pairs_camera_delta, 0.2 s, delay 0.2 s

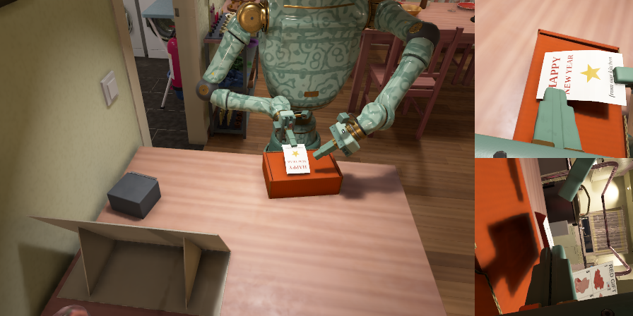R 189 -44 1170, 16 70 -69, 3 -70 -71, 0. L 254 -10 1093, -76 54 37, -7 -63 78, 0. Base. Camera 826, -1 -78 -63

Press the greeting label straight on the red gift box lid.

R: position x=+1 y=+12 z=+12 | L: position x=-35 y=+24 z=+16
